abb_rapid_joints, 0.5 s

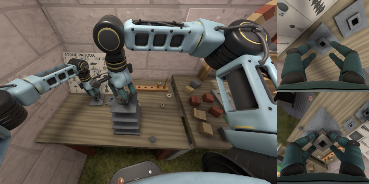R joints 116 21 -91 102 114 -94 53, 389 -14 964, 2 -1 -100, 88 48 1, 37, tips 18 -26 131, 19 27 131, -19 27 131, -19 -27 131. L joints 92 23 -103 56 -82 81 -111, 606 179 777, 0 0 -100, -80 -60 0, 36, tips 19 26 131, 19 -26 131, -19 -26 131, -19 26 131. Torso joints 552. Base. Camera 132 -18 1252, 66 -16 -73, -23 -97 0
T_ROB_R: MoveAbsJ [115.8,21.0,-90.8,101.8,113.9,-93.6,52.5], vmax, fine, tool0;
T_ROB_R: g_MoveTo 36.8;
T_ROB_R: Set_thumb [18.3,-26.4,130.8];
T_ROB_R: Set_index [18.6,26.6,130.7];
T_ROB_R: Set_middle [-18.6,26.8,131.0];
T_ROB_R: Set_ring [-18.6,-26.6,130.9];
T_ROB_L: MoveAbsJ [91.8,22.5,-102.7,55.6,-81.8,80.9,-111.2], vmax, fine, tool0;
T_ROB_L: g_MoveTo 36.1;
T_ROB_L: Set_thumb [18.6,26.3,131.0];
T_ROB_L: Set_index [18.6,-26.0,131.0];
T_ROB_L: Set_middle [-18.6,-26.0,130.9];
T_ROB_L: Set_ring [-18.6,26.0,130.9];
Set_torso [552.3];
Set_base [0.0,0.0,0.0];

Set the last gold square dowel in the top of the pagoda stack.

T_ROB_R: MoveAbsJ [120.8,21.8,-87.9,94.1,118.5,-101.0,46.7], vmax, fine, tool0;
T_ROB_R: g_MoveTo 37.0;
T_ROB_R: Set_thumb [18.2,-26.3,130.9];
T_ROB_R: Set_index [18.6,26.4,130.7];
T_ROB_R: Set_middle [-18.6,25.9,131.2];
T_ROB_R: Set_ring [-18.6,-26.4,130.9];
T_ROB_L: MoveAbsJ [91.9,22.5,-102.7,55.5,-81.8,81.0,-111.2], vmax, fine, tool0;
T_ROB_L: g_MoveTo 36.3;
T_ROB_L: Set_thumb [18.6,26.6,131.4];
T_ROB_L: Set_ring [-18.6,26.4,131.0];
